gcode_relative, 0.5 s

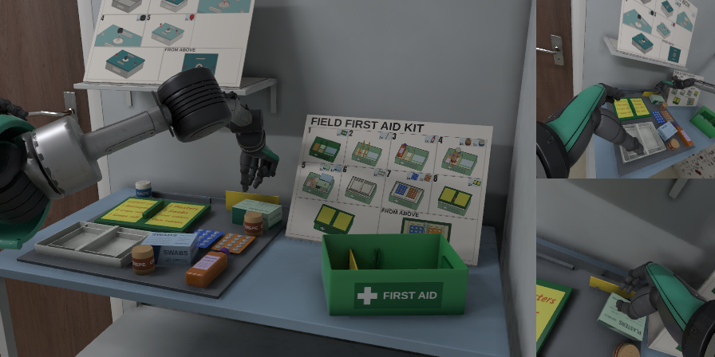R 656 -455 99, 10 21 -97, 95 -32 3, 20, tips 15 29 124, 24 64 125, 6 64 125, -10 41 66, -21 39 59. L 439 34 289, -10 -83 -55, -98 17 -7, 96, tips 15 12 123, 21 -106 124, 4 -106 125, -13 -107 122, -28 -104 102. Base. Camera -598 -711 507, 94 16 -29, 16 -99 -1

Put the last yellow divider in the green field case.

T1 G91 G1 X30.6 Y21.9 Z-13.1 A1.5 B1.7 C5.2 S20.2
